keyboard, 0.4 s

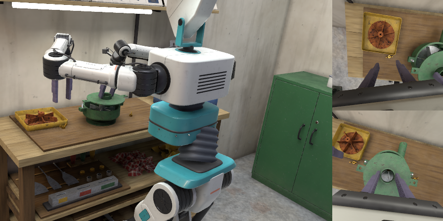R -227 546 1634, -25 94 23, 67 0 74, 55. L -406 545 1507, 0 100 0, 57 0 82, 62. Base. Camera 708, 4 34 94, 99 -12 0

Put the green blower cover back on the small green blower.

R> a19 f3 w22 x10
